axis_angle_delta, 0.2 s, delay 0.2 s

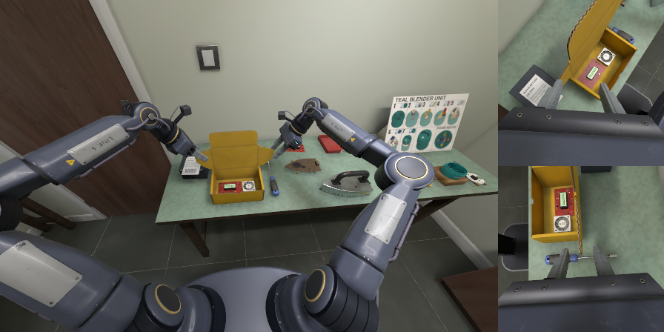R 565 -164 165, -1 55 -84, 100 1 0, 40. L 516 131 228, 26 -45 -85, -86 -51 1, 63. Base. Camera 52 -7 644, 68 -6 -74, -9 -100 0

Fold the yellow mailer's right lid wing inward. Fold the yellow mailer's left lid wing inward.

right position: 0.0 1.2 -1.7; rotation: 0.12 -0.94 -0.33 0.2
left position: 2.3 4.7 -0.6; rotation: -0.26 -0.13 -0.96 17.8
